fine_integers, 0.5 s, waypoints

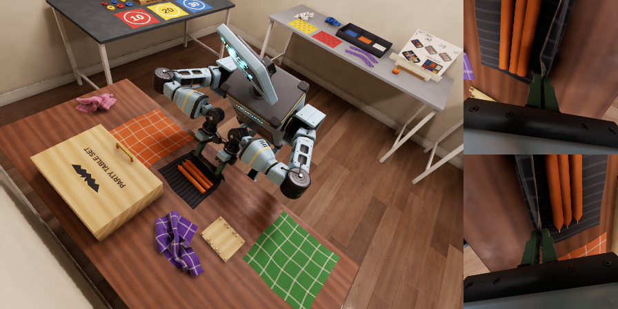R 443 -74 51, 39 -1 -92, 92 -5 39, 6. L 455 72 51, 40 -1 -92, -92 5 -40, 3. Base. Camera 1048 412 1005, -58 -29 -76, -63 75 19
44262,-7411,5054,20531,19455,4149,627,45498,7163,5080,-19413,20484,-4065,265,0,0,0

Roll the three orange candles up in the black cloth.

43052,-7364,2837,20140,19033,4854,0,44324,7288,2826,-18941,19998,-4702,17,2,5,0
